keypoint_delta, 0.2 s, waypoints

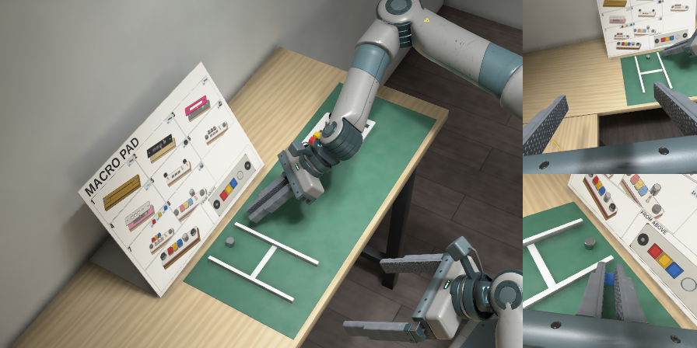R -73 1388 1058, -73 64 -23, -30 0 95, 14. L 131 1103 666, -72 58 37, 50 7 86, 128. Base. Camera 1423, -3 76 64, 100 4 0

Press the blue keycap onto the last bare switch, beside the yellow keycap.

R508461519500500506507500480 L500500500501500500501500500 B500500500
